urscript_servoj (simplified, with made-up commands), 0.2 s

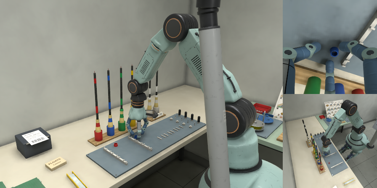R joints -3 23 114 -1 32 -80, 419 22 22, 0 0 -100, 11 99 0, 39, tips 0 -27 147, 24 14 147, -24 14 147. Torso joints 161. Base. Camera -342 762 603, 67 -67 -33, -71 -71 1
servoj([-0.0499, 0.4023, 1.9870, -0.0211, 0.5553, -1.3964])
rq_move(185)
set_thumb([0.000, -0.027, 0.147])
set_index([0.024, 0.014, 0.147])
set_middle([-0.024, 0.014, 0.147])
set_torso([0.161])
set_base([0.000, 0.000, 0.0000])

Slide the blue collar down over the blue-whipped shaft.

servoj([-0.0498, 0.4125, 1.9886, -0.0216, 0.5422, -1.3954])
set_thumb([0.000, -0.027, 0.146])
